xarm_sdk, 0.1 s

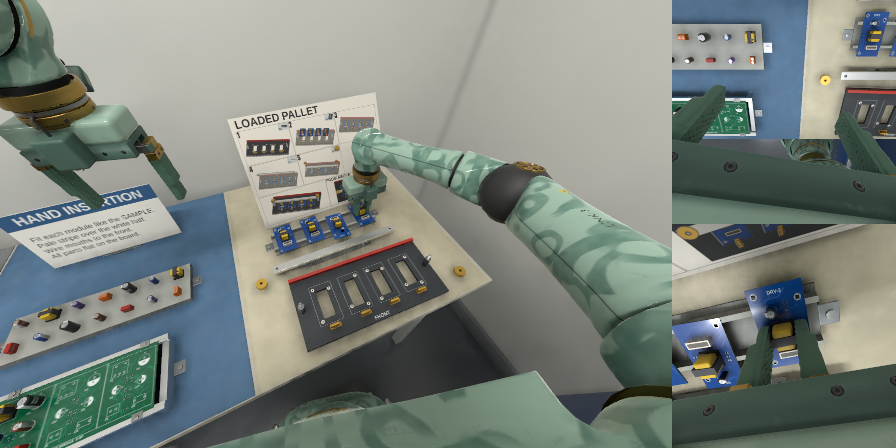R 595 -169 35, 0 0 -100, 23 -97 0, 23. L 456 243 288, 0 0 -100, 0 -100 0, 110. Base. Head -10 50. Camera 152 -13 522, 63 -11 -77, -17 -98 0
right.set_servo_cartesian([595.4, -169.0, 35.0, -179.9, 0.1, 13.2])
right.set_gripper_position(176)
left.set_servo_cartesian([455.9, 242.7, 288.0, -180.0, 0.1, 0.1])
left.set_gripper_position(850)
base.move(0.0, 0.0, 0.0)
head.move(-10.1, 50.1)

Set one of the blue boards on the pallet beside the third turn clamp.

right.set_servo_cartesian([594.0, -168.6, 48.3, -180.0, 0.1, 13.2])
right.set_gripper_position(3)
left.set_servo_cartesian([456.0, 242.5, 287.9, -180.0, 0.0, 0.1])
base.move(0.1, 0.0, 0.0)
